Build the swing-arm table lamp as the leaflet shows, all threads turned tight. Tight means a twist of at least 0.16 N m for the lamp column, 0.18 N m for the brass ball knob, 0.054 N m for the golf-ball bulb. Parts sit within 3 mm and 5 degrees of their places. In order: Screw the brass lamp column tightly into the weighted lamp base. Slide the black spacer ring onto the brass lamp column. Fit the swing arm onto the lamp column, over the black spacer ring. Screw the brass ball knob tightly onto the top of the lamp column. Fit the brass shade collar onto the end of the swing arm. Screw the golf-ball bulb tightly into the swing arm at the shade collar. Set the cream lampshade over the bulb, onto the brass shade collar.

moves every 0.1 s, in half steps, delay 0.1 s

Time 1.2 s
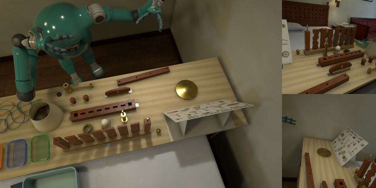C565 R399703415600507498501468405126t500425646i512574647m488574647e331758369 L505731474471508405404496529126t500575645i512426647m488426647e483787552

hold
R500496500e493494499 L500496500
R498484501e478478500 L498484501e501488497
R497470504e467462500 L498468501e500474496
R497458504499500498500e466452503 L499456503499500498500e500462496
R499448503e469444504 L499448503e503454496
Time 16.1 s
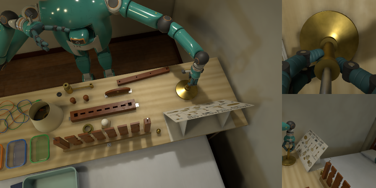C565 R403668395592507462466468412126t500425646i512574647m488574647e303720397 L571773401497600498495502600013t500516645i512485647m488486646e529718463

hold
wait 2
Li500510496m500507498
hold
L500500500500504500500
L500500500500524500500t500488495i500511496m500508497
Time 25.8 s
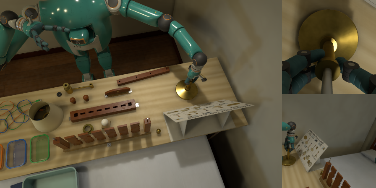C565 R403668395592507462466468412126t500425646i512574647m488574647e303720397 L571773401500600500416500446012t500516645i512486646m488486646e529715463

L501500502502616499500
L501498502502616499500
L501500502500618500500
L501500502500610500500
L501498502500570500500
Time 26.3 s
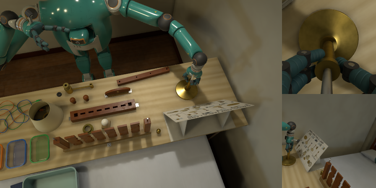C565 R403668395592507462466468412126t500425646i512574647m488574647e303720397 L571774401500600500413500548012t500516645i512486646m488486646e529715463

hold
L500500500500504500500
hold
Lt500491496i500507497m500506498
L500498500500498500500t500497499i500503499m500502499
L500498500500492500500t500501500i500499500m500499500
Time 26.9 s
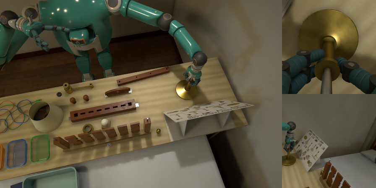C565 R403668395592507462466468412126t500425646i512574647m488574647e304720397 L571774401500600500424500565013t500516645i512486646m488486646e529715464

L500500500500476500500t500502500i500498500m500498500
L500500500500454500500t500503500i500497500m500497500
L499500498500422500500
L499500498500396500500m500499500
L499500498500384500500i500499500
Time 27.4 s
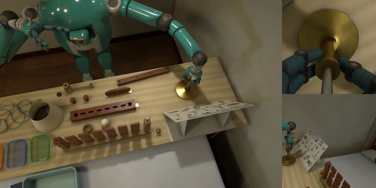C565 R403668395592507462466468412126t500425646i512574647m488574647e304720397 L571773401500600500401500515020t500519646i512483647m488483646e529715463

L501500497500382500500i500499500m500499500e496508495
L502500499500380500500
L500502500500380500500
L500500500497380499500
L502500499499380498500
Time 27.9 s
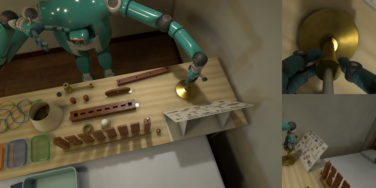C565 R403668395592507462466468412126t500425646i512574647m488574647e303720397 L571774401500600500434500425021t500519646i512482647m488482646e529716462

L502498499500380500500
L502500499500380500500
L502500499500382500500
L500500500498382501500
L500500500498380501500
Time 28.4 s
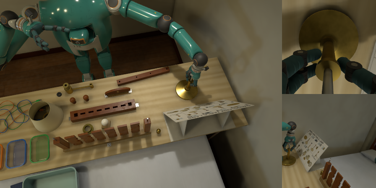C565 R403668395592507462466468412126t500425646i512574647m488574647e303720397 L571773401500600500538500407021t500519646i512482647m488482646e528716462

L501500502500380500500
L501500502500380500500
L501500502500380500500
L501500502500380500500
L500500500500382500500
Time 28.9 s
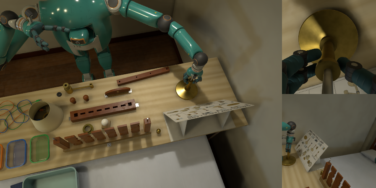C565 R403668395592507462466468412126t500425646i512574647m488574647e303720397 L571773401500600500600500504021t500519646i512482647m488482646e529716462

L498500501500382500500
L498500501500380500500
L499500503500380500500
L500500500500380500500
L500500500500380500500e497510499
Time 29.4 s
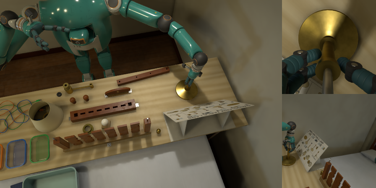C565 R403668395592507462466468412126t500425646i512574647m488574647e303720397 L571773401500600500551500586021t500519646i512482647m488482646e529716463

L498500501498388501500
L498502501500430500500
hold
L499500498500496500500
L500500500
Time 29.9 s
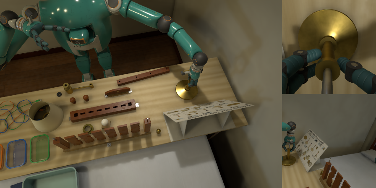C565 R403668395592507462466468412126t500425646i512574647m488574647e303720397 L571773401500600500488500599021t500519646i512482647m488482646e529718463

hold
Lt500496500i500504500m500504500
L500500500500502500500t500495500i500505500
L500500500500506500500t500495500i500505500m500504500
L500500500500514500500t500500499i500505500m500502500
L499500498500522500500t500495498i500504498m500503499
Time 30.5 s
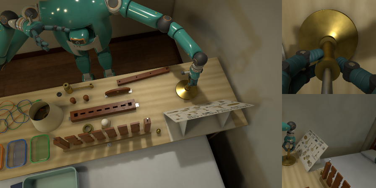C565 R403668395592507462466468412126t500425646i512574647m488574647e303720397 L571773401500600500493500600015t500517646i512485647m488484647e529718463

L502500499500540500500t500490496i500507497m500507498
L502500499500560500500t500486495i500509496m500509497
L502500499500584500500m500508497
L502500499500604500500t500486495i500509497m500509497
L501500497500614500500
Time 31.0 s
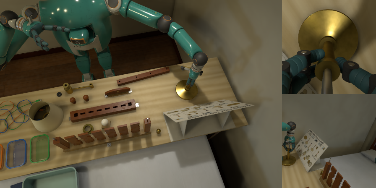C565 R403668395592507462466468412126t500425646i512574647m488574647e303720397 L571774401500600500545500589012t500515645i512486646m488486646e529717463

L501500497500616500500
L499500498500618500500
L499500498500618500500
L499500498502616499500
L498500496502616499500
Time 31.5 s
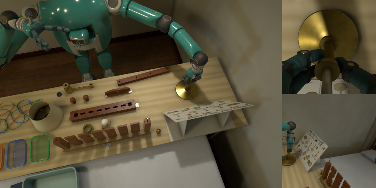C565 R403668395592507462466468412126t500425646i512574647m488574647e304720397 L571774401500600500600500492012t500515646i512486647m488486646e529717462

L499500498500616500500
L497500499500616500500
L497500499500618500500
L497500499500618500500
L497500499502616499500
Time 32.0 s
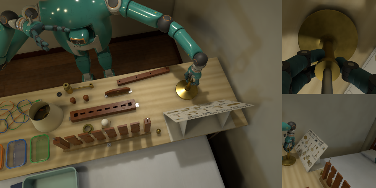C565 R403668395592507462466468412126t500425646i512574647m488574647e303720397 L571774400500600499539499408012t500515646i512486647m488486646e529716462

L498500501502616499500
L498500501500616500500
L498500501500616500500
L499500503502618499500
L499500503502618499500
